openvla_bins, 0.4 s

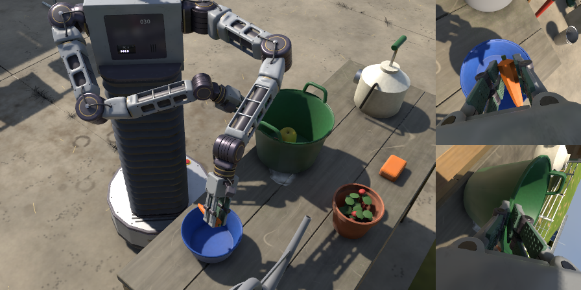R 130 -130 1597, 80 33 51, 60 -50 -62, 7. L -8 228 1311, -18 94 30, -80 4 -60, 28. Camera 1271, 2 -69 -72

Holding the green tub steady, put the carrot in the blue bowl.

128 128 128 128 128 128 1 124 131 129 128 126 127 54
